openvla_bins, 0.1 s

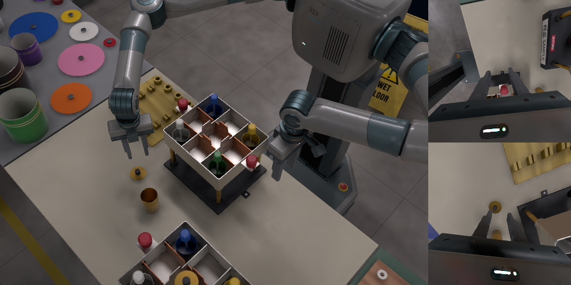R -250 33 1421, 1 57 82, 97 -21 14, 43. L 190 73 1182, 0 57 82, -72 57 -40, 50. Base. Camera 2111, 1 -57 -82

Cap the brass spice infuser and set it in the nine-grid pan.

126 133 134 128 128 128 86 128 128 128 128 128 128 100 128 128 128
